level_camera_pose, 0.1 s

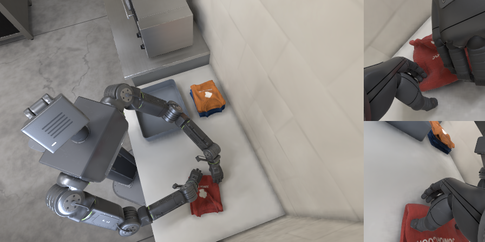R 4 1183 157, 0 100 -1, 37 1 93, 46, tips 13 10 105, 18 68 106, 3 69 105, -11 70 103, -23 71 92. L 117 1183 168, 0 100 0, -28 0 96, 46, tips 13 -10 104, 17 -69 105, 3 -68 105, -10 -69 102, -24 -70 92. Base. Camera 1208, -5 92 40, 100 5 0
R501796289500600499537501593046t500500500i500500500m500500500r500500500l500500500 L529796292500600500472500596046t500500500i500500500m500500500r500500500l500500500 B500500500

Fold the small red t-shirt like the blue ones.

R501797289500600499535501594046 L529797292500600500472500596046i500499500
